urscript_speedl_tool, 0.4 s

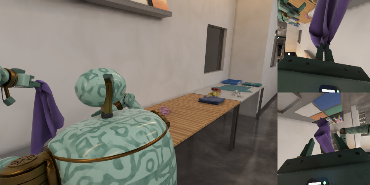R -238 342 891, -83 38 -41, 45 1 -89, 66. L -450 133 750, 18 34 92, -98 0 19, 7. Base. Camera 706, 0 22 98, 100 1 0

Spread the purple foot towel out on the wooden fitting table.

speedl(in_tool([0.000, 0.000, 0.000, 0.00, 0.00, 0.00]), a=5) # right
rq_move(103) # right
speedl(in_tool([0.000, 0.000, 0.000, 0.00, 0.00, 0.00]), a=5) # left
rq_move(243) # left
set_base([-0.002, -0.255, 0.000])
